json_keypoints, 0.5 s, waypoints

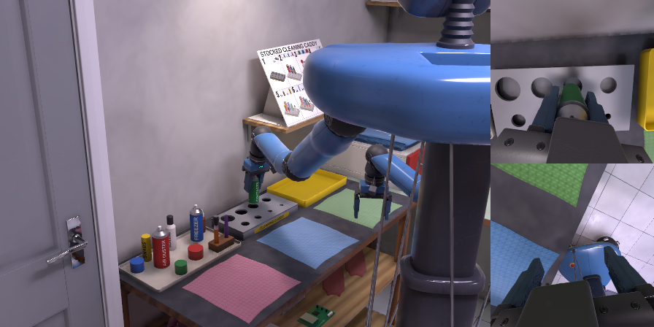R 528 69 92, 0 0 -100, 0 -100 0, 94. L 662 502 120, 18 17 -97, 66 -75 0, 40. Base. Camera -1204 334 938, 93 10 -36, 11 -99 0
{"right": {"points": [527.7, 69.3, 211.8, 527.7, 126.2, 91.8, 527.6, 12.2, 91.8]}, "left": {"points": [640.0, 481.9, 236.2, 682.0, 479.2, 119.9, 642.0, 524.3, 120.0]}, "base": [0.0, 0.0, 0.000]}

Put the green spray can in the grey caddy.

{"right": {"points": [527.2, 68.9, 212.2, 527.1, 125.9, 92.2, 527.1, 11.9, 92.2]}, "left": {"points": [651.5, 483.9, 227.9, 690.4, 484.4, 111.5, 656.9, 522.9, 111.7]}, "base": [-0.1, -0.1, 0.000]}
